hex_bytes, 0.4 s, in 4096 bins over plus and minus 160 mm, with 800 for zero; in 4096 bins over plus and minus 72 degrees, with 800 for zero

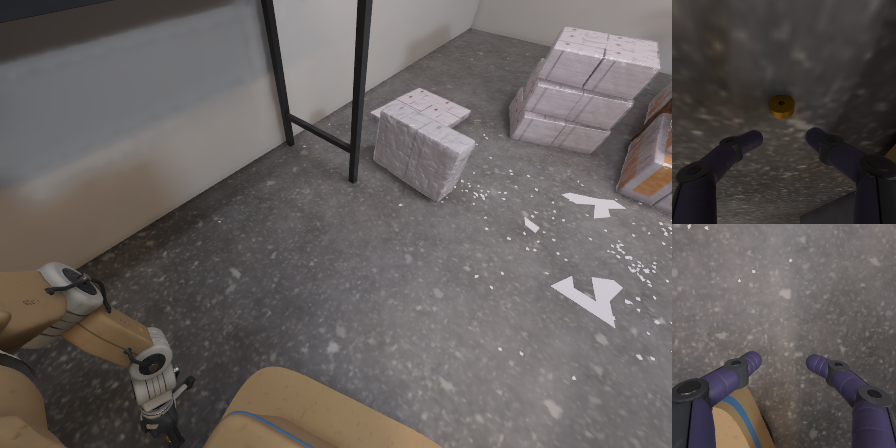R 474 443 -57, 21 97 13, 68 -5 -73, 39, tips 0 -28 146, 0 28 146. L -423 821 -37, -21 88 -43, 90 -1 -44, 38, tips 0 28 146, 0 -27 146. Base. Head 23 53. Camera 877, 0 80 60, 100 0 0

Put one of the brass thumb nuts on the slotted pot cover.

800800800800800800AF88008008008008008008CC8009298067FA803B168008228168007C4815800800800800800
